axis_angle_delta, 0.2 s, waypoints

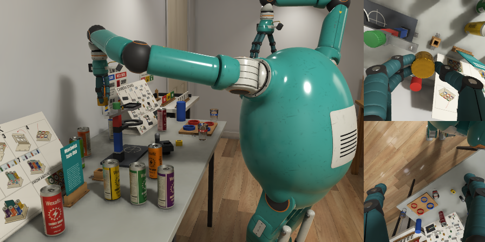R 243 -183 462, 0 0 -100, 0 100 0, 126, tips 0 -75 146, 12 74 147, -12 74 147. L 490 488 307, 0 -1 -100, -78 62 -1, 29, tips 0 23 144, 12 -23 146, -12 -24 146. Base. Camera -602 1010 523, 74 -62 -25, -64 -77 0

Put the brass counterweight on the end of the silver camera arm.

right position: 0.1 -0.1 0.1; rotation: 0.76 0.64 -0.11 0.3
left position: 0.5 0.9 -1.4; rotation: 0.26 -0.08 0.96 2.6; gripper: 1.5; thumb: 0.0 -3.9 -2.2; index: 0.0 3.1 -1.4; middle: 0.0 3.3 -1.5
base: 0.0 0.1 0.0
